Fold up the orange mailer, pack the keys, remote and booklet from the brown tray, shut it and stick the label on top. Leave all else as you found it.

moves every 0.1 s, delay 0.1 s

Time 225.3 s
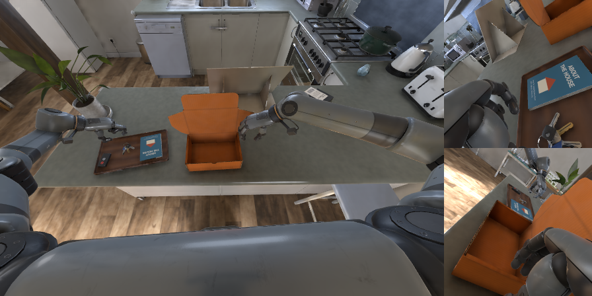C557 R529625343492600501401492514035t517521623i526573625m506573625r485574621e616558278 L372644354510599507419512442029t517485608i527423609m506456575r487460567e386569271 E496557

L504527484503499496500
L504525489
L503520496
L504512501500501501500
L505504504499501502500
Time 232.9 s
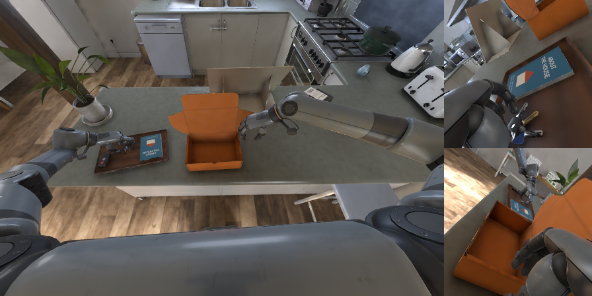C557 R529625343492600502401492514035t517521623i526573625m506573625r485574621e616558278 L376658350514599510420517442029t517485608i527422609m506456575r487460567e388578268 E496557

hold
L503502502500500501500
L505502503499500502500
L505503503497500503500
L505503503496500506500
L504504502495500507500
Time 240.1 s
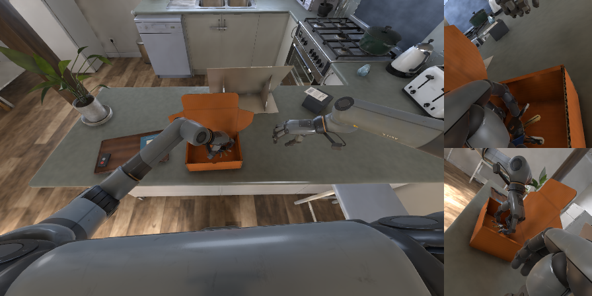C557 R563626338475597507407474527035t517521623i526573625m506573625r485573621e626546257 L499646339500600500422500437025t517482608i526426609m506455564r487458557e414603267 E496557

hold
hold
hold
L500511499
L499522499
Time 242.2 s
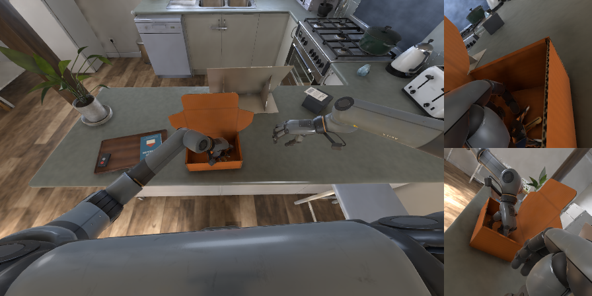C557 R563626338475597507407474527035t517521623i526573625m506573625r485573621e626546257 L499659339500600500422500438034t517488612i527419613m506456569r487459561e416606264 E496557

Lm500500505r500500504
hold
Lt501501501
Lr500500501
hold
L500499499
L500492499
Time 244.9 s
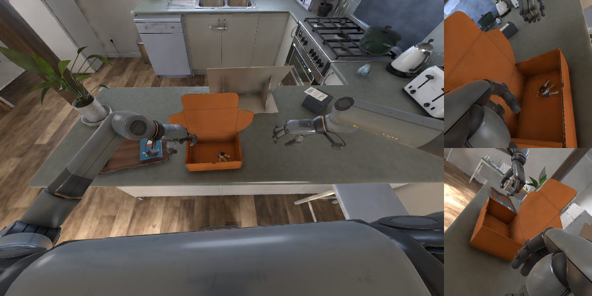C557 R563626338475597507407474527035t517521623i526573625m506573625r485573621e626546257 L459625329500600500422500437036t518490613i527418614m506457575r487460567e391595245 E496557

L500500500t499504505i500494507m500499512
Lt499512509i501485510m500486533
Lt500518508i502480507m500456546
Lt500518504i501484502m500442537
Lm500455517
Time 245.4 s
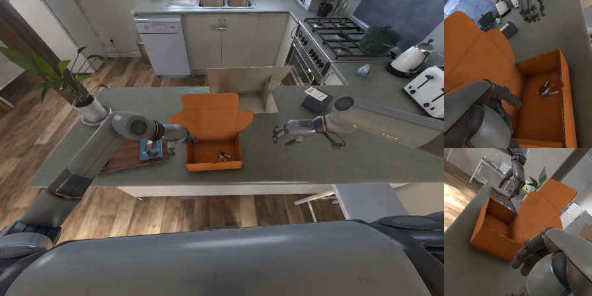C557 R563626338475597507407474527035t517521623i526573625m506573625r485573621e626546257 L459625329500600500422500437072t517504622i529399624m506432617r487460567e391595246 E496557

Lm500475502
Lt500502499m500489499
hold
hold
hold
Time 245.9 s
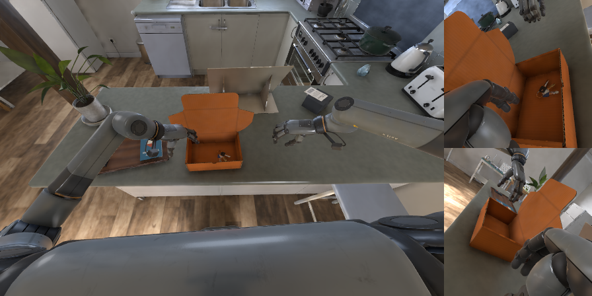C557 R563626338475597507407474527035t517521623i526573625m506573625r485573621e626546257 L459625329500600500422500437096t517513622i529394623m506394625r487460567e391595246 E496557

L478500498500494500500t500496502i500504502m500505500
L457500496500488500500
L450501494500486500500m500504500
L449501495500486500500
L450500496499486500500
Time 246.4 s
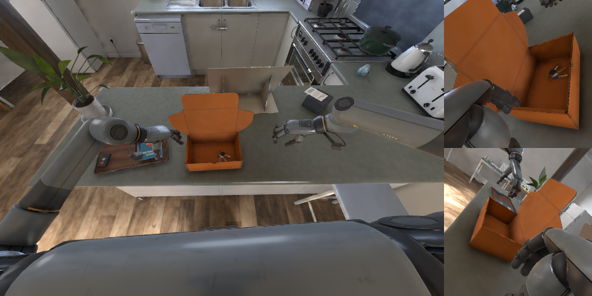C557 R563626338475597507407474527035t517521623i526573625m506573625r485573621e626546257 L442625328500600500434501425094t517509623i528399625m506398625r487460567e387592236 E496557

L451501497499485501500
L452501497500486501500
L450502498500486500500
L450503498500487500500
L452504499500488501500
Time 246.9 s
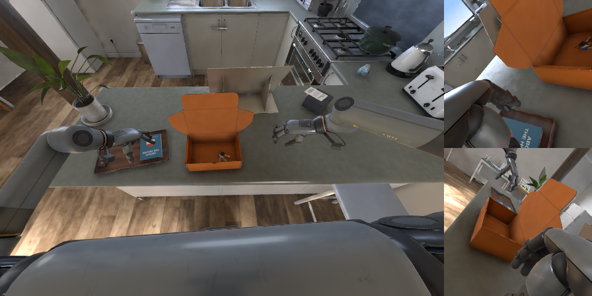C557 R563626338475597507407474527035t517521623i526573625m506573625r485573621e626546257 L414626326501600500456500410093t517509623i528400625m506398625r487460567e384587221 E496557

L452506501500488501500
L453508503500488500500
L455509505500489500500
L455509505500490501500
L455510505500491501500
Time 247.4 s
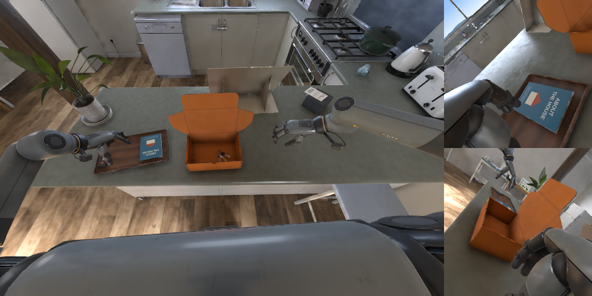C557 R563626338475597507407474527035t517521623i526573625m506573625r485573621e626546257 L388630327501600500477500403093t517509623i528400625m506398625r487460567e384586217 E496557

L455510506500491501500
L455510506500490501500
L455511506500490500500
L456511506500491500500
L459510506500492501500
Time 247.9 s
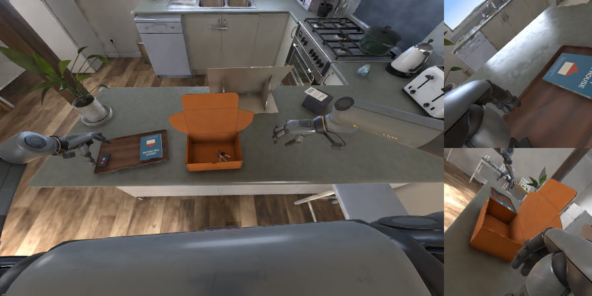C557 R563626338475597507407474527035t517521623i526573625m506573625r485573621e626546257 L364635329501600500495500400093t517509623i528400625m506398625r487460567e383586221 E496557

L474506504500494501500
hold
hold
hold
hold
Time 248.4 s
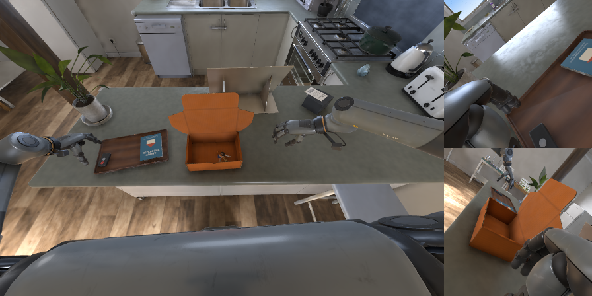C557 R563626338475597507407474527035t517521623i526573625m506573625r485573621e626546257 L355638331500600500502500400093t517509623i528400625m506398625r487460567e383586226 E496557

hold
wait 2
L500500500
hold
hold
L503517499500498500500t500496500i500502499m500504500
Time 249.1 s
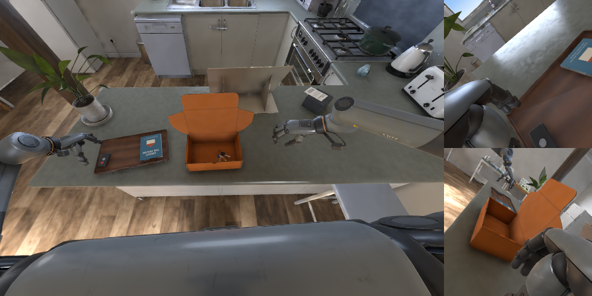C557 R563626338475597507407474527035t517521623i526573625m506573625r485573621e626546257 L355638331500600500501500400093t517509623i528400625m506398625r487460567e383586225 E496557

L505532498500496500500t500488503i500502501m500505501r500500499
L504533497500496500500t500497500i500499499m500502500r500500501e511515499
L503526499t500495501i500498499m500502500r500499500
L501521500t501483501i500505501m500509500r500500498
L500517500t500502500i500500499m500500499r500500499
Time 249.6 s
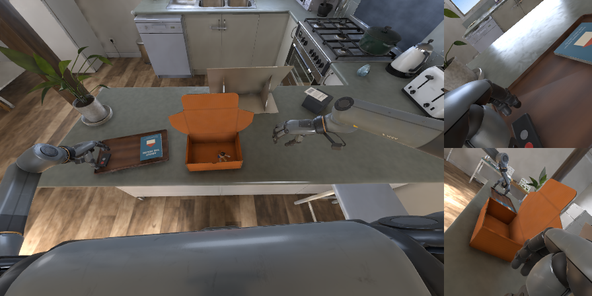C557 R563626338475597507407474527035t517521623i526573625m506573625r485573621e626546257 L357652330500600500506500400083t517501625i528401625m506402625r487459567e387592226 E496557

L500510500t500491501i500505501m500505500r500500499
Lt500512498i500498499m500495500r500500502
Lt500508498i500498499m500497500
L500500499t500510498r500500501
Lt500504499
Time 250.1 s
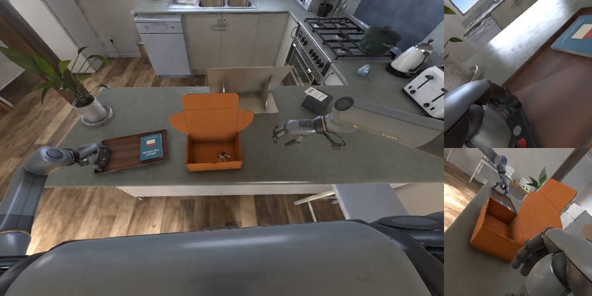C557 R563626338475597507407474527035t517521623i526573625m506573625r485573621e626546257 L356656330500600500506500400083t517503624i528403625m506403625r487460567e388593227 E496557

hold
Lt500496500i500505500m500505500
hold
Lt500496500i500505500m500505500
Lt500496500i500505500m500505500
Lt500496500i500505500m500505500
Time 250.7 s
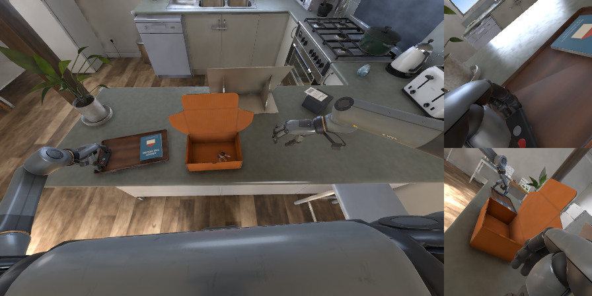C557 R563626338475597507407474527035t517521623i526573625m506573625r485573621e626546257 L356656330500600500506500400077t517501624i528407625m506407625r487460567e388593226 E496557

Lt500496500i500505500m500505500
Lt500496500i500505500m500505500
Lt500501500i500501500m500501500
Lt500494500i500503500m500502499r500500499
Lt500487500i500505500m500505499r500500497
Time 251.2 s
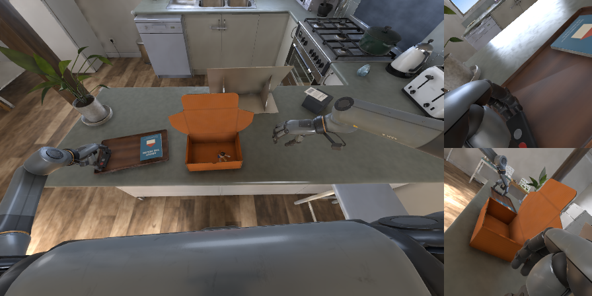C557 R563626338475597507407474527035t517521623i526573625m506573625r485573621e626546257 L356656330500600500506500400070t517499624i527412625m506412625r487460567e388593226 E496557

Lt501482500i500507500m500507499
Lt501484500r500500497
Lt501483500i499510500m500509500r500500497
Lr500500497
Lm500509499r500500497
hold
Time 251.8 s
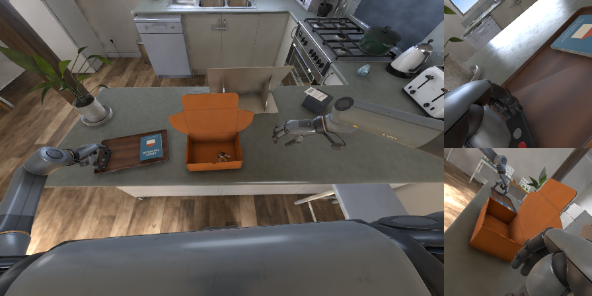C557 R563626338475597507407474527035t517521623i526573625m506573625r485573621e626546257 L356656330500600500506500400067t517496624i527413625m506412625r487459562e388593226 E496557

Li499509500r500499497
L500497500
L500492500
L500481500r500499498
L500467500
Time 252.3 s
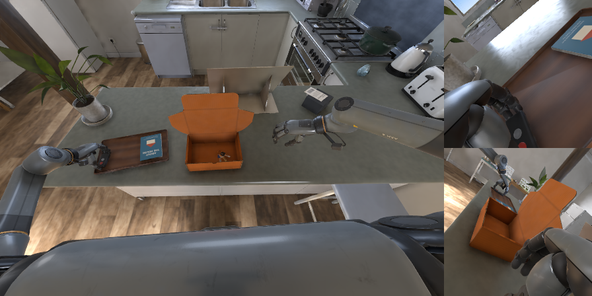C557 R563626338475597507407474527035t517521623i526573625m506573625r485573621e626546257 L356654330500600500506500400067t517496624i527413625m506413624r487459558e388593226 E496557

L500469499
L501484500
hold
hold
L499500500
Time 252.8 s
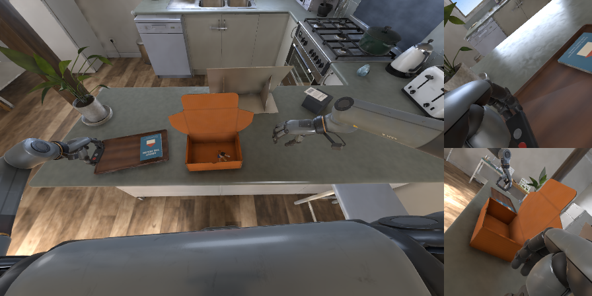C557 R563626338475597507407474527035t517521623i526573625m506573625r485573621e626546257 L356643330500600500506500400067t517496624i527413625m506413624r486458557e385589224 E496557

hold
L500499499
L500499499
hold
hold
